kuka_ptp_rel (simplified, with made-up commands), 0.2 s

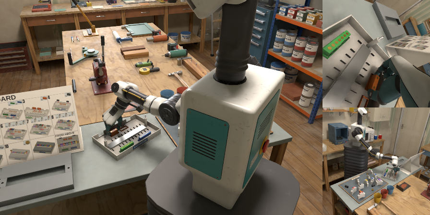R joints 45 5 48 36 -78 -91, 611 -205 24, 21 -11 -97, 18 98 -7, 21, tips 15 22 124, 16 71 125, 6 45 63, -10 43 56, -22 42 51. Torso joints 454. Base. Camera -197 494 812, 50 -68 -53, -81 -59 -1

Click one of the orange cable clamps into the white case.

PTP_REL {A1 -0.39, A2 0.02, A3 1.69, A4 -0.13, A5 -1.02, A6 0.76}
GRIP(6.2)
